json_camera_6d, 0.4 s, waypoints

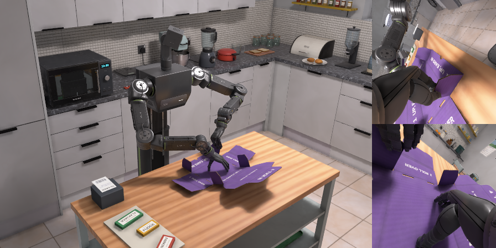R 173 249 2058, 0 91 42, 99 -5 10, 81, tips 14 -7 103, 18 89 104, 2 93 104, -10 90 102, -24 88 86. L 185 136 2179, 22 95 21, 74 -30 60, 0, tips 14 -33 104, 18 -43 106, 4 -42 104, -11 -38 102, -23 -40 92. Base. Camera 1107, 1 -91 -42
{"right": {"position": [0.173, 0.249, 2.058], "rotation": [-0.107, -0.418, 0.902, 0.994, -0.048, 0.096], "gripper": 0.081, "thumb": [0.014, -0.007, 0.103], "index": [0.018, 0.089, 0.104], "middle": [0.002, 0.093, 0.104], "ring": [-0.010, 0.090, 0.102], "little": [-0.024, 0.088, 0.086]}, "left": {"position": [0.185, 0.136, 2.179], "rotation": [-0.637, -0.023, 0.770, 0.740, -0.297, 0.603], "gripper": 0.000, "thumb": [0.014, -0.033, 0.104], "index": [0.018, -0.043, 0.106], "middle": [0.004, -0.042, 0.104], "ring": [-0.011, -0.038, 0.102], "little": [-0.023, -0.040, 0.092]}, "base": [0.000, 0.000, 0.000]}

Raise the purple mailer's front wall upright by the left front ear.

{"right": {"position": [0.172, 0.256, 2.063], "rotation": [-0.105, -0.423, 0.900, 0.994, -0.036, 0.099], "gripper": 0.080, "thumb": [0.016, -0.007, 0.103], "index": [0.018, 0.089, 0.104], "middle": [0.002, 0.090, 0.105], "ring": [-0.011, 0.090, 0.102], "little": [-0.024, 0.088, 0.086]}, "left": {"position": [0.199, 0.142, 2.166], "rotation": [-0.674, -0.260, 0.692, 0.738, -0.283, 0.613], "gripper": 0.000, "thumb": [0.017, -0.066, 0.085], "index": [0.015, -0.021, 0.095], "middle": [0.004, -0.036, 0.101], "ring": [-0.009, -0.034, 0.100], "little": [-0.023, -0.040, 0.092]}, "base": [0.000, 0.000, 0.000]}
